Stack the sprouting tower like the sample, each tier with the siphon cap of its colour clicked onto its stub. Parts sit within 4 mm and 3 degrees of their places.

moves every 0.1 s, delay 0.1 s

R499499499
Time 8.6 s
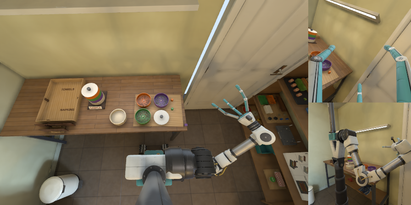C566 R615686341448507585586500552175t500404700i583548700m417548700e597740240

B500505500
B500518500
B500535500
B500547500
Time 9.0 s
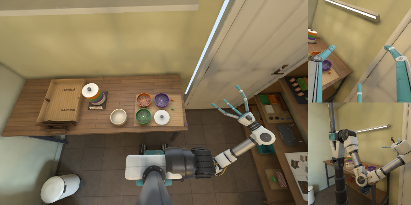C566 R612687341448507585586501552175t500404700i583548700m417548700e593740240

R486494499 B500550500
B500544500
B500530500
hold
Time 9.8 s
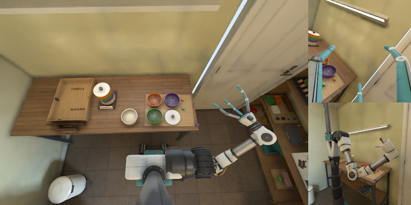C566 R618686341449507585586500552175t500404700i583548700m417548700e599739240

hold
hold
hold
hold
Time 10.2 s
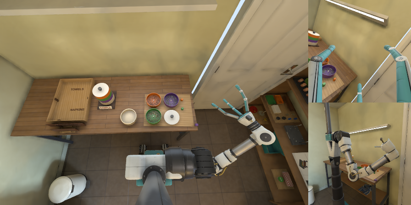C566 R614686341448507585586500552175t500404700i583548700m417548700e596740240

hold
hold
hold
R497501501498501500500t500503500i497499500m503499500 B500500500
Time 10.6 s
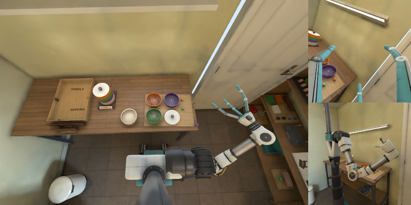C566 R615686341448507585586500552175t500404700i583548700m417548700e597740240

R494504503496502499500t500509500i492496500m508496500
R490510507491503499500t500512500i490494500m510494500
R487516510487505498500t500511500i491494500m509494500
R485521514483507498500t500511500i491494500m509494500
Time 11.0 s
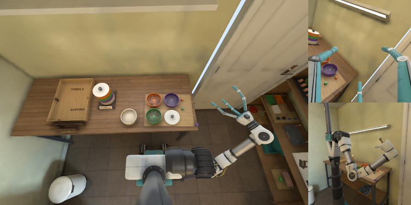C566 R613688343451513586587503549158t500415700i574543700m426543700e597739239

R483524516481509497500t500511500i490495500m510494500
R481525517480510497500t500511500i490495500m510495500
R480526517480511497500t500511500i490495500m510495500
R480526517481512497500t500511500i491494500m510495500
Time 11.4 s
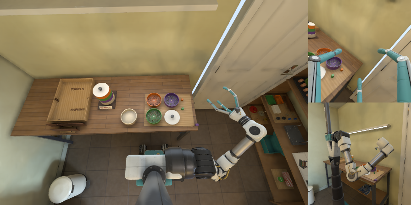C566 R608699348460534585592510538130t500429700i562536700m438536700e600737234

R481526518482513497500t500511500i491494500m509494500e513492501
R480526518483514497500t500511500i490494500m510494500e513492507
R480527519483515496500t500511500i490494500m510494500e514492512
R480527519484515496500t500511500i490494500m510494500e516491517
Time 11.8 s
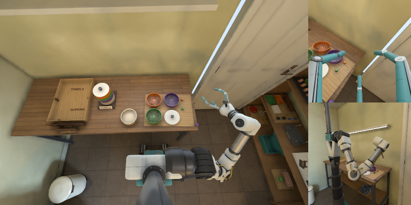C566 R603710355475554581597514521102t500443700i550529700m450529700e605734234

R480526520484516497500t500512500i490494500m510494500e517490524
R479526520484516498500t500512500i490494500m510494500e516491532
R479525521484516499500t500512500i490494500m510494500e514490539
R479524521484516500500t500512500i489494500m511494500e510492545
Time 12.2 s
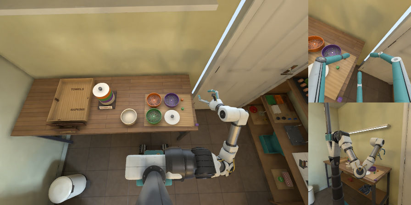C566 R597721361492569572599512499072t500458700i538521700m463521700e611731242

R479523521484516502500t500512500i489494500m511494500e512487547
R480521521485516503500t500506500i490494500m510494500e513482548
R481520521485516504500t500506500i495497500m505497500e513478548
R481518521485515505500t500505499i495497499m505497499e508479549
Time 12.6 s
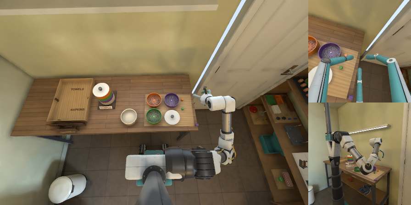C566 R592729367502580559597512480047t500471700i526515700m474515700e615726259

R482517521484515506500t500515496i485491495m515491495e502481549
R482515521484515507500t500501500i499500500m501500500e497483548
R483513520485515507500t500496501i503502501e494484545
R483512520485514508500e491485543
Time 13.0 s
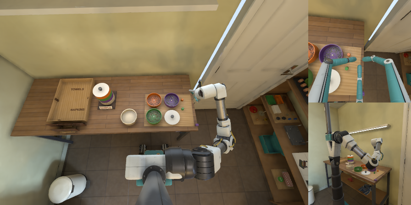C566 R586737374506592540590512458027t500479698i517510698m483510698e616720276

R483512520485514507500e489485541
R483513520485515507500e487484540
R483514520485515506500e486484538
R483519519485515505500e486483536
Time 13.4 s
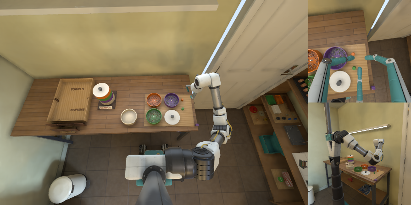C566 R580743380504598521580510440039t500474699i522513699m478513700e612714292

R484526519485514504500e487483532
R487535515488512503500e492485523
R491540512491509502500e497488514
R494541506495505502500e504490505
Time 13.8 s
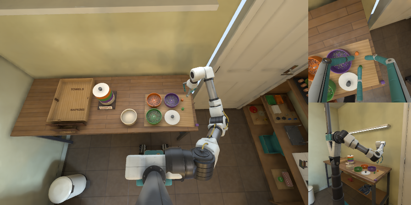C566 R575753385501600503569501427039t500474699i522513699m478513700e607708303

R497538502498503501500e507492500
R499531500e507496497
R499521499
R498511499
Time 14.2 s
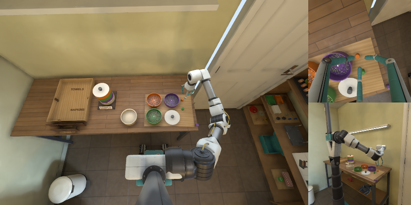C566 R574766386500600499566499425039t500474699i522513699m478513700e608705305

hold
hold
hold
hold
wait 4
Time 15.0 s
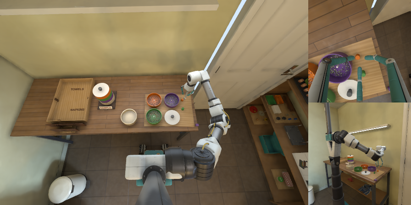C566 R574768386500600500566500425039t500474699i522513699m478513700e608706304

R498497498
hold
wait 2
R498503498
R496510498
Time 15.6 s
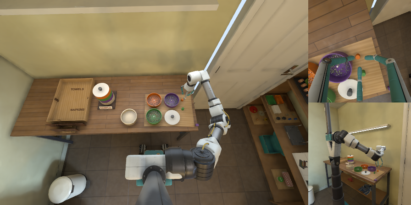C566 R574768386500600500566500425039t500474699i522513699m478513700e608706304

R493521497
R491530497
R492534497
R495532498
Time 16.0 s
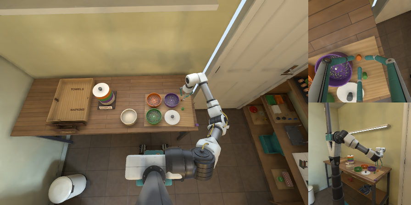C566 R572776386500600500566500425039t500474699i522513699m478513700e607708304

R498526498
R499519499
R499510499
hold
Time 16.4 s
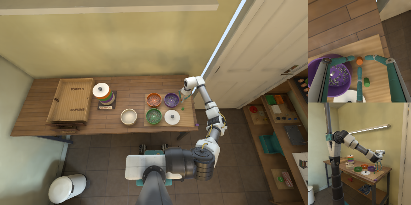C566 R571784385500600500566500425039t500474699i522513699m478513700e605711303

hold
hold
Rt500503500i498499500m502498500
Rt500508500i493496500m507495500
Rt500503500i499499500m501499500
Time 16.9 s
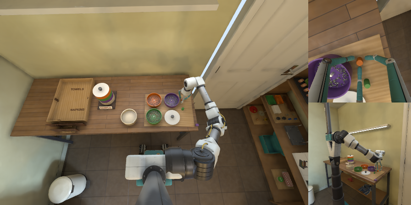C566 R571786385500600500566500425037t500475699i521512699m479512700e605711302

Rt500506499i492496498m508496498
Rt500502500i498499500m502499500
R499499499t500504500i497498500m504498500
Rt500503501i498499501m503499501
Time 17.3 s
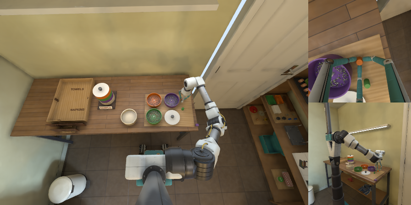C566 R571786385500600500566500425023t500482699i516509699m485509699e605711302

Rt500501500i499499500m501499500
Rt500508497i490494496m510494496
Rt500514495i482490493m517489493
R499498499t500516494i480488491m520488491
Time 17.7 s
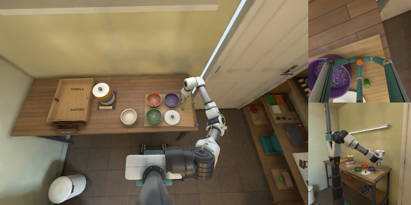C566 R571786385500600500566500425019t500484699i514508699m487508699e605711302

R499494499i480488492
R499487499m520489492
R498476499
R495465499e503493503
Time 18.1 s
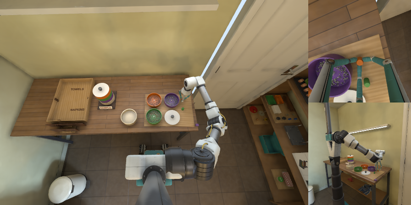C566 R571784385500600500566500425017t500485698i513508698m487507698e605711302

R486456498
R474454497
R458464497
R445478497
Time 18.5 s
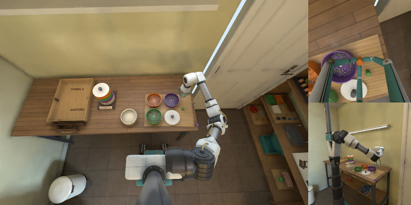C566 R566770385500600500566500425017t500485698i513508698m487507699e606708305

R437493496e476499520
R435501496
R434505496i480487492m520490492
R434507496e466503518
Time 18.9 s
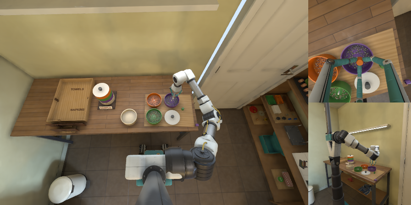C566 R545767384500600500566500425017t500485698i513508698m487507699e598708312

R434507496e466500519
R435507496
R435507496
R436507496501500501500
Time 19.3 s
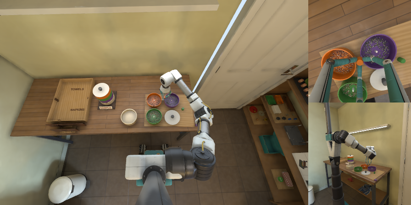C566 R522770383500600500566499425017t500485698i514508698m488507698e585709318

R444508496
R455510497
R472511498
R486511498
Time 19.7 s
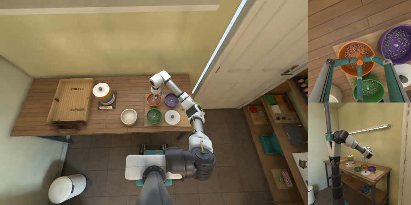C566 R504773382500600500566500425017t500485698i514508698m488507698e572710322

R496508499
hold
R499500499
hold
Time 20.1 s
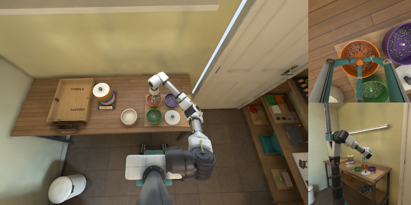C566 R503776382500600500566501425017t500485698i514508698m488507698e569711322

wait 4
R499500498
R499501498
R499503498
R500504499
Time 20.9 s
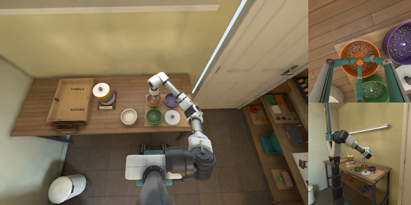C566 R502776382499600500566501425017t500485698i514508698m488507698e569711322

R499505499
R499506499
R499506499
R499506499
